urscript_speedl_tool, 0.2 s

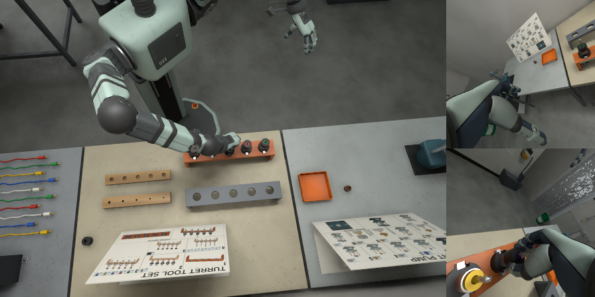R 20 939 351, 0 100 0, 82 0 57, 27, tips 12 20 104, 20 58 105, 5 59 105, -8 34 51. L 263 733 664, 0 100 0, -71 0 71, 81, tips 13 10 103, 18 -89 104, 3 -89 105, -11 -90 102. Base. Camera 1087, 0 94 34, 100 0 0

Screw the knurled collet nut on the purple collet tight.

speedl(in_tool([0.000, 0.003, 0.000, 0.00, 0.01, 1.94]), a=5) # right
rq_move(218) # right
set_thumb([0.000, 0.000, 0.000]) # right
set_index([0.000, 0.000, 0.000]) # right
set_middle([0.000, 0.000, 0.000]) # right
set_ring([0.000, 0.000, -0.007]) # right
speedl(in_tool([0.000, 0.000, 0.000, 0.00, 0.00, 0.00]), a=5) # left
rq_move(0) # left
set_thumb([0.000, 0.000, 0.000]) # left
set_index([0.000, 0.000, 0.000]) # left
set_middle([0.000, 0.000, 0.000]) # left
set_ring([0.000, 0.000, 0.000]) # left
set_base([0.000, 0.000, 0.00])
